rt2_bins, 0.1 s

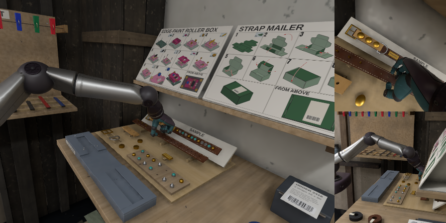R 757 -39 42, 1 17 -99, 100 -6 0, 14, tips 17 25 108, 18 66 106, 6 43 66, -9 40 59, -21 40 53. Base. Camera 207 -605 402, 69 66 -30, 71 -70 8

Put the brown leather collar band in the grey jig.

0 110 129 128 128 128 128 254 128 128 128 128 128 128 128 128 128 128 128 128 128 128 128 128 128 128
